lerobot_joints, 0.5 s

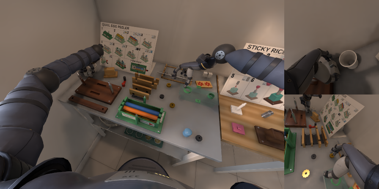R joints 91 50 -96 94 103 -50 9, 562 -153 121, -24 19 -95, 80 60 -8, 66, tips 15 6 125, 24 87 125, 6 87 125, -10 40 66, -21 40 59. L joints 77 33 -86 49 40 -94 108, 665 455 40, 0 16 -99, 0 -99 -16, 51, tips 16 -13 124, 24 -79 125, 6 -79 125, -10 -41 58, -21 -41 53. Torso joints 686. Base. Head 6 52. Camera 125 8 540, 61 7 -79, 11 -99 0
{"right_j1.pos": 91.2, "right_j2.pos": 50.0, "right_j3.pos": -96.1, "right_j4.pos": 94.2, "right_j5.pos": 102.6, "right_j6.pos": -50.5, "right_j7.pos": 9.0, "right_grip.pos": 69, "right_thumb_x.pos": 15.0, "right_thumb_y.pos": 6.4, "right_thumb_z.pos": 124.6, "right_index_x.pos": 24.1, "right_index_y.pos": 87.4, "right_index_z.pos": 125.4, "right_middle_x.pos": 6.0, "right_middle_y.pos": 87.0, "right_middle_z.pos": 125.3, "right_ring_x.pos": -10.0, "right_ring_y.pos": 40.1, "right_ring_z.pos": 65.8, "right_little_x.pos": -21.1, "right_little_y.pos": 39.6, "right_little_z.pos": 59.0, "left_j1.pos": 76.7, "left_j2.pos": 32.8, "left_j3.pos": -86.1, "left_j4.pos": 48.7, "left_j5.pos": 39.9, "left_j6.pos": -94.5, "left_j7.pos": 108.5, "left_grip.pos": 53, "left_thumb_x.pos": 15.6, "left_thumb_y.pos": -13.3, "left_thumb_z.pos": 124.4, "left_index_x.pos": 23.9, "left_index_y.pos": -79.2, "left_index_z.pos": 125.5, "left_middle_x.pos": 6.1, "left_middle_y.pos": -79.1, "left_middle_z.pos": 125.0, "left_ring_x.pos": -9.6, "left_ring_y.pos": -40.9, "left_ring_z.pos": 57.8, "left_little_x.pos": -21.4, "left_little_y.pos": -40.6, "left_little_z.pos": 52.6, "t1.pos": 685.9, "forward.pos": 0.0, "left.pos": 0.0, "turn_left.pos": 0.0, "pan.pos": 6.3, "tilt.pos": 52.3}

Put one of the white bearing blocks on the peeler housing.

{"right_j1.pos": 93.4, "right_j2.pos": 56.0, "right_j3.pos": -102.1, "right_j4.pos": 98.8, "right_j5.pos": 73.0, "right_j6.pos": -43.2, "right_j7.pos": 57.3, "right_grip.pos": 68, "right_thumb_x.pos": 15.1, "right_thumb_y.pos": 6.5, "right_thumb_z.pos": 124.6, "right_index_x.pos": 24.0, "right_index_y.pos": 87.1, "right_index_z.pos": 125.3, "right_middle_x.pos": 5.9, "right_middle_y.pos": 87.1, "right_middle_z.pos": 125.2, "right_ring_x.pos": -10.0, "right_ring_y.pos": 40.1, "right_ring_z.pos": 65.6, "right_little_x.pos": -21.8, "right_little_y.pos": 39.7, "right_little_z.pos": 58.7, "left_j1.pos": 76.5, "left_j2.pos": 32.6, "left_j3.pos": -86.1, "left_j4.pos": 48.4, "left_j5.pos": 39.9, "left_j6.pos": -94.2, "left_j7.pos": 108.6, "left_grip.pos": 37, "left_thumb_x.pos": 15.6, "left_thumb_y.pos": -36.3, "left_thumb_z.pos": 120.4, "left_index_x.pos": 22.6, "left_index_y.pos": -67.8, "left_index_z.pos": 123.8, "left_middle_x.pos": 6.0, "left_middle_y.pos": -67.4, "left_middle_z.pos": 122.3, "left_ring_x.pos": -10.4, "left_ring_y.pos": -42.6, "left_ring_z.pos": 55.8, "left_little_x.pos": -21.2, "left_little_y.pos": -41.0, "left_little_z.pos": 51.7, "t1.pos": 688.5, "forward.pos": 0.0, "left.pos": 0.0, "turn_left.pos": 0.0, "pan.pos": 6.3, "tilt.pos": 52.3}
